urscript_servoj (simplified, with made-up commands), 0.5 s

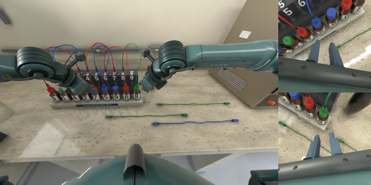R joints 107 35 -94 122 -106 75 45, 453 -50 200, 52 20 -83, 65 -72 24, 23. L joints 119 64 -109 129 -100 63 23, 449 199 189, 52 -21 -83, -65 -73 -22, 23. Torso joints 435. Base. Camera 113 -3 461, 75 -2 -66, -3 -100 0
right: servoj([1.8747, 0.6055, -1.6389, 2.1218, -1.8566, 1.3010, 0.7882])
right: rq_move(201)
left: servoj([2.0747, 1.1203, -1.9047, 2.2537, -1.7469, 1.1004, 0.4072])
left: rq_move(201)
set_torso([0.435])
set_base([0.000, 0.000, 0.0000])

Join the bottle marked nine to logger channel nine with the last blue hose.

right: servoj([1.9309, 0.8422, -1.7321, 2.1124, -1.5563, 1.5488, 0.0877])
left: servoj([2.0798, 0.6257, -1.8912, 2.0682, -1.4522, 1.3913, 0.2515])
